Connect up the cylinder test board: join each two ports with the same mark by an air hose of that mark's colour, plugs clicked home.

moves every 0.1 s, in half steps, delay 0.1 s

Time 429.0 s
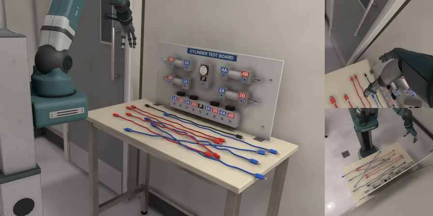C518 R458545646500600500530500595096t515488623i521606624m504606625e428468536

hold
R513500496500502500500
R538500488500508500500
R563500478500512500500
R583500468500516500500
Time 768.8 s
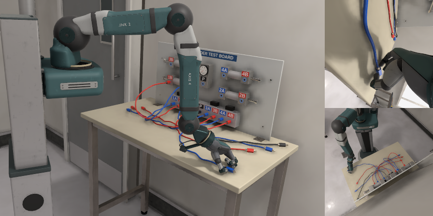C518 R571633493544572447572506569015t517526606i517568607m506544574e514504499

R500502500500500500500t500502500i500495500
hold
Rt500502500i500495500
Rt500503500i501495500
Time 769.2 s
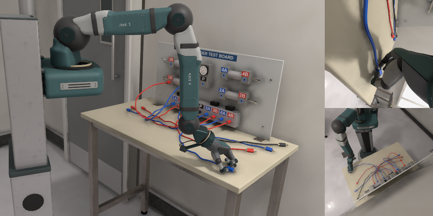C518 R571633493545572447572506569007t518530606i518562607m506544574e514504499

Rt500503500
Rt500499500i500500501
Rt501507496i501492496m500500499
Rt502517490i503484490m500500497
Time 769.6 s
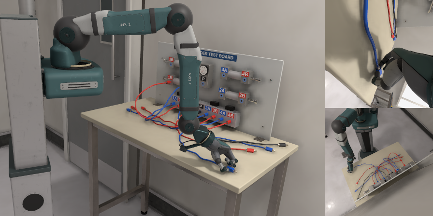C518 R571633493545572447572506569005t517532607i518559608m506544574e514504499

Rt503523486i505479485
R498498500m500500497
R498478501t503524485i505477484m500500497
R496454507498498500500t502522486i505479485m500500497
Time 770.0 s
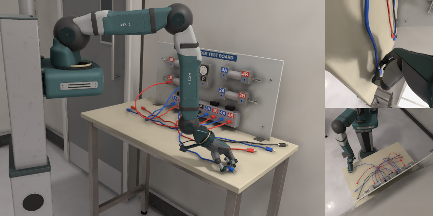C518 R571633493544572447572506569003t518533606i518559607m506544571e514504499

R485436527497492503500t501519489i504482488m500500497
R469434548495484505500t500515491i503485491m500500497
R458442570492478506500t499511494i502488494m500500497
R450454582490474508500t500513492i503486492m500500497
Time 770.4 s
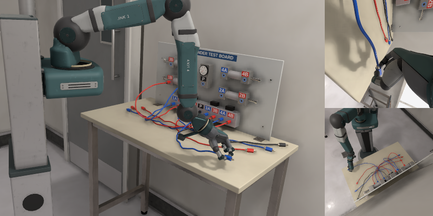C518 R569624497546572448569508572003t519533607i518559608m506544567e511492502

R445464587489470510500t501516491i504484490m500500497
R442470589487468509500t501518489i504482488m500501498
R438472588488468507500t502521487i505480486
R433472586490468508500t502523485i505478484m500501499
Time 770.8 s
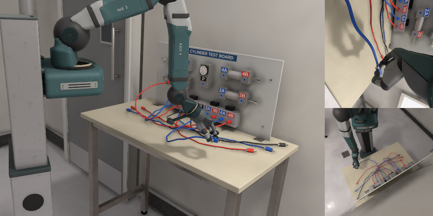C518 R557613516552571453551519584003t518533607i518559608m506544563e505481513

R429470583490468508500t502524484i505477483
R428470581488466507500
R426472578488466505500i505477482
R425472576488464505500
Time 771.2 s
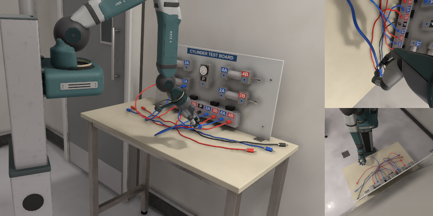C518 R542607533560570460528528592003t518533607i519558609m506545562e497472524

R423472575488464505500
R424472573488464505500
R426472572489464503500
R428472571489464503500
